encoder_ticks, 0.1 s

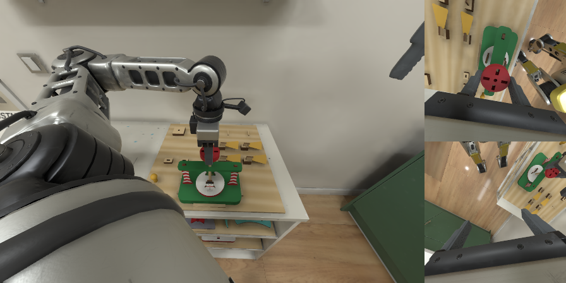R joints 147 14 -105 84 -36 98 -114, 341 -21 462, 0 0 -100, 0 100 0, 110. L joints 109 78 -101 138 -82 93 14, 290 271 202, 0 0 -100, -72 -70 0, 57. Torso joints 438. Base. Head 46 42. Camera 98 60 498, 52 54 -67, 72 -69 0
3715,2207,855,3000,1636,3164,754,110,3293,2935,899,3619,1120,3101,2209,57,438,0,0,2048,2572,2525

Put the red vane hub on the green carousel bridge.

3715,2207,855,3000,1636,3164,754,110,3285,2937,894,3621,1109,3093,2209,47,438,0,0,2048,2571,2524
